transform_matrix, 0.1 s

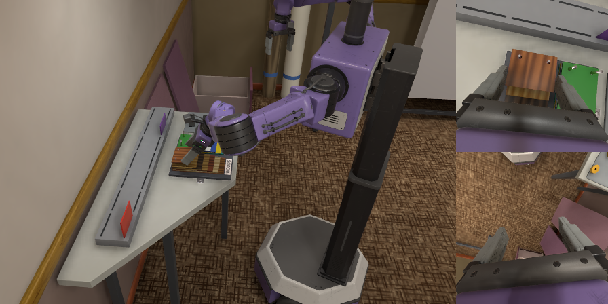R 383 -291 257, 0 0 -100, 62 79 0, 94. L 484 297 68, 53 22 -82, 39 -92 0, 88. Base. Camera -114 1199 935, 34 -70 -63, -89 -45 2
right matrix: -0.787 0.617 0.002 0.383 0.617 0.787 0.005 -0.291 0.001 0.005 -1.000 0.257; gripper: 0.094
left matrix: 0.752 0.389 0.532 0.484 0.320 -0.921 0.223 0.297 0.577 0.003 -0.817 0.068; gripper: 0.088
base: 0.000 0.000 0.000

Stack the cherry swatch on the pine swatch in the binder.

right matrix: -0.787 0.617 0.002 0.383 0.617 0.787 0.004 -0.291 0.001 0.005 -1.000 0.257
left matrix: 0.751 0.389 0.534 0.484 0.320 -0.921 0.222 0.297 0.578 0.004 -0.816 0.055; gripper: 0.080
